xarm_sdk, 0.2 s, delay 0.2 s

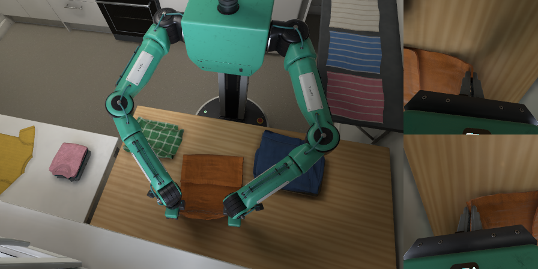R 750 -87 841, 18 2 -98, -97 -14 -18, 4. L 708 157 844, 2 1 -100, 99 13 3, 3. Base. Camera 872 165 1984, -40 -19 -90, -24 97 -9
right.set_servo_cartesian([749.6, -87.4, 841.1, -169.6, -0.1, -81.9])
right.set_gripper_position(33)
left.set_servo_cartesian([708.3, 157.3, 844.4, 178.5, -0.5, 97.4])
left.set_gripper_position(23)
base.move(0.0, 0.0, 0.0)

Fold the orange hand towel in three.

right.set_servo_cartesian([720.1, -90.5, 880.5, -170.0, -0.1, -81.1])
right.set_gripper_position(0)
left.set_servo_cartesian([678.1, 153.5, 883.4, 175.9, -0.5, 98.6])
left.set_gripper_position(0)
base.move(0.1, -0.1, 0.0)
